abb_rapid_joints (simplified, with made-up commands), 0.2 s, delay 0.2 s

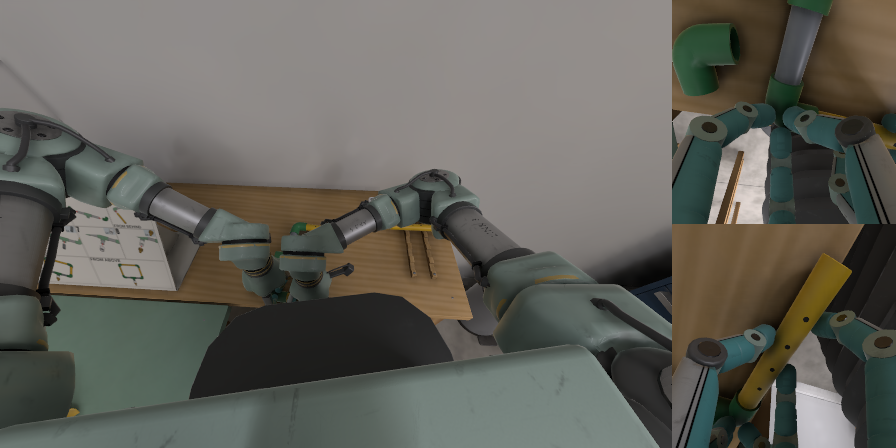R joints 71 8 -101 121 -146 107 97, 294 22 20, -2 0 -100, -96 29 2, 35, tips 0 -16 148, 29 14 148, -23 16 146. L joints 98 25 -129 133 -131 70 33, 325 120 38, 1 0 -100, 50 -87 1, 10, tips 0 8 145, 12 -10 147, -12 -10 147. Torso joints 374. Base. Head -7 53. Camera 97 -10 601, 60 -7 -80, -12 -99 0
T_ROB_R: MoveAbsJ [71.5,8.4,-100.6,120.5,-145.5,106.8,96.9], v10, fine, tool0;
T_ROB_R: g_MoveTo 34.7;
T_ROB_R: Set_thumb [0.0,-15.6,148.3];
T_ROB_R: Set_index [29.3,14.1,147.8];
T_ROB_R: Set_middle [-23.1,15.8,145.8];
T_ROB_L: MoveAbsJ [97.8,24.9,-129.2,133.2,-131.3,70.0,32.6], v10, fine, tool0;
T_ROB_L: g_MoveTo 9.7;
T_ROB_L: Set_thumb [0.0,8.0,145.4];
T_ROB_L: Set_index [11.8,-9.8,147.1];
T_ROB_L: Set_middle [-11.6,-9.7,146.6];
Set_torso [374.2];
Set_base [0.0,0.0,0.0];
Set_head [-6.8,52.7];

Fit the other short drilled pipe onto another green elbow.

T_ROB_R: MoveAbsJ [71.5,9.4,-100.7,121.6,-145.9,106.5,96.9], v30, fine, tool0;
T_ROB_R: g_MoveTo 20.2;
T_ROB_R: Set_thumb [0.0,14.0,131.5];
T_ROB_R: Set_index [19.2,-6.3,140.4];
T_ROB_R: Set_middle [-26.9,-2.2,142.8];
T_ROB_L: MoveAbsJ [96.4,24.6,-129.9,132.3,-132.0,69.5,32.7], v30, fine, tool0;
T_ROB_L: g_MoveTo 0.0;
T_ROB_L: Set_thumb [0.0,3.5,143.7];
T_ROB_L: Set_index [2.9,-2.2,142.5];
T_ROB_L: Set_middle [-4.9,-2.8,142.9];
Set_head [-6.9,52.7];
